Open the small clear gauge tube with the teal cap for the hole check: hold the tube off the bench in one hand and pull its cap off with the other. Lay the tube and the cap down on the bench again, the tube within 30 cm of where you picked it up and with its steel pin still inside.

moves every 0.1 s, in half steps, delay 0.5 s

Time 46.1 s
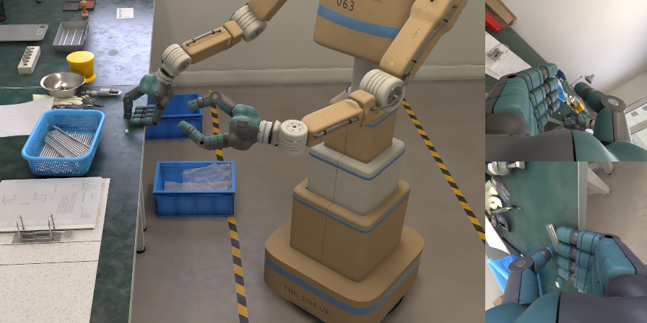C534 R413782738446584500584554500000t500468683i543494668m514494668r486494668l457494668e508718796 L471716624403493521519421558032t500531681i543473684m514473684r486473684l457473684e601710660

Rt500491499
Rt500493498
R502502500t500493498
Rt500492498
Rt500491499
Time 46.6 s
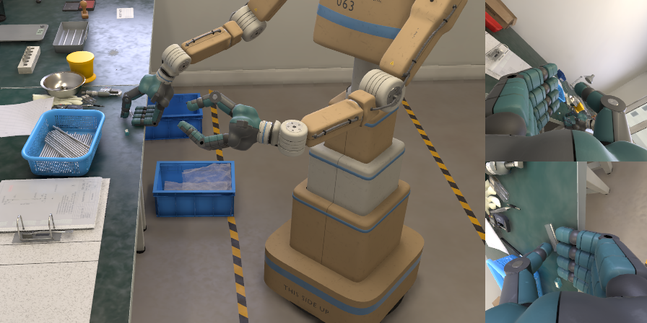C534 R413783738446584499584554500012t500455685i543493667m514493667r486493667l457493667e508718796 L471716624403493521519421558032t500531681i543473684m514473684r486473684l457473684e601710660

Rt500493499
hold
hold
R506494500
R510486501
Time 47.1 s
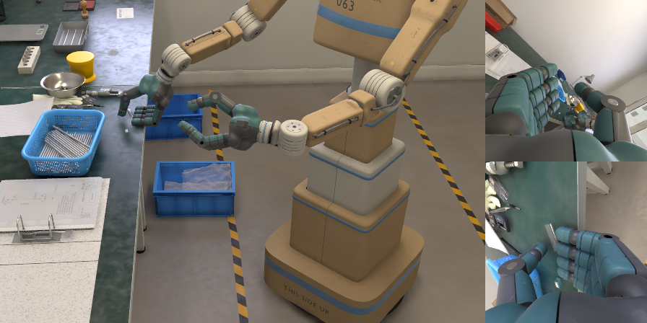C534 R413783738447585499585553500022t500445683i543493667m514493667r486493667l457493667e508718796 L471716624403493521519421558032t500531681i543473684m514473684r486473684l457473684e601710660

R510468501
R512450499t500502499i500501500m500501500
R530438500t500503499
R550436501t500504499
R564448500t500503499
R570464500
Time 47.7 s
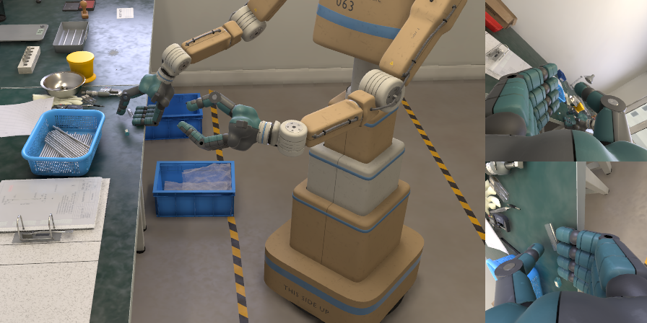C534 R414781738447585500585553500028t500439682i543493668m514493668r486493668l457493668e508718797 L471716624403493521518420558032t500531681i543473684m514473684r486473684l457473684e601711660

R562478500t500502499
R546484499
R526490500
hold
hold
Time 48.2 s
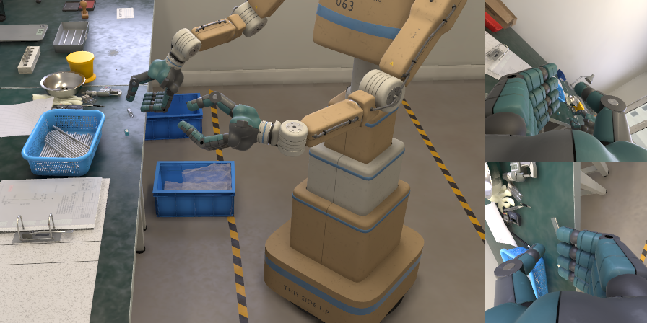C534 R424768738446584500584554500026t500443681i543494668m514494668r486494668l457494668e510717804 L471716624403493521519421558032t500531681i543473684m514473684r486473684l457473684e601711660

hold
hold
hold
hold
hold
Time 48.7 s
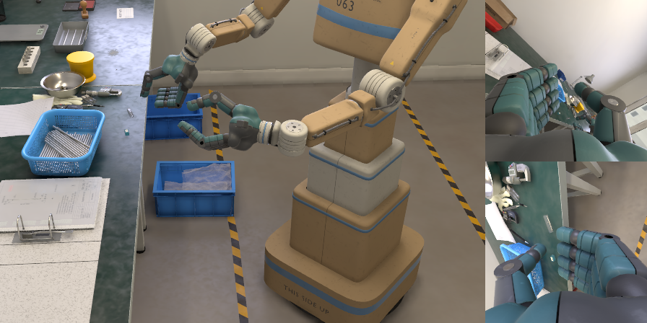C534 R434765738447585500585553500024t500445680i543494668m514494668r486494668l457494668e515719806 L471716624403493521519421558032t500531681i543473684m514473684r486473684l457473684e601710660

hold
hold
hold
hold
hold
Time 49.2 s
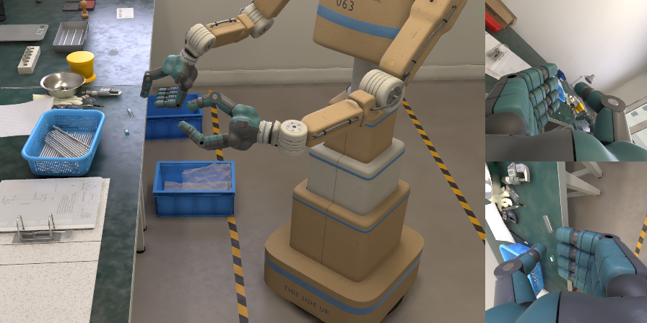C534 R434765738447585500585553500023t500445680i543494668m514494668r486494668l457494668e515719806 L471716624403493521519421558032t500531681i543473684m514473684r486473684l457473684e601711660

hold
hold
hold
hold
hold
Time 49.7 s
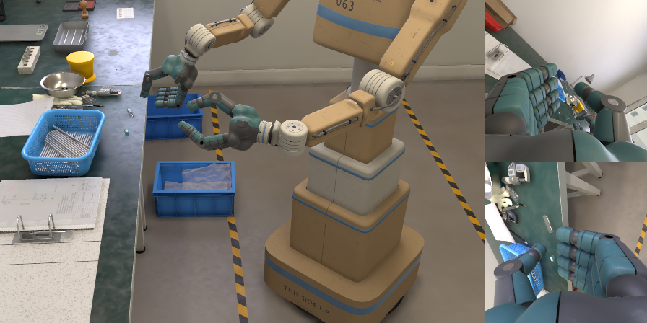C534 R434765738447585500585553500023t500445680i543494668m514494668r486494668l457494668e515719806 L471716624403493521519420558032t500531681i543473684m514473684r486473684l457473684e601711660

done
